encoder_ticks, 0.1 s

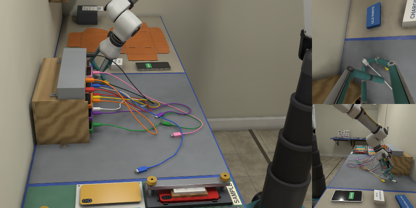R joints 74 66 -105 77 -132 49 85, 584 -589 886, 39 -42 -82, -56 60 -57, 46, tips 0 53 154, 15 9 200, -16 9 200. Torso joints 519. Base. Camera 1068 762 1596, -44 -74 -50, -87 48 5
2885,2796,856,2929,546,2600,3017,46,0,53,154,15,9,200,-16,9,200,519,0,0,2048

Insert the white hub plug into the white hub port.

2870,2766,849,2880,546,2576,3024,47,0,53,154,15,9,200,-16,9,200,518,0,0,2048
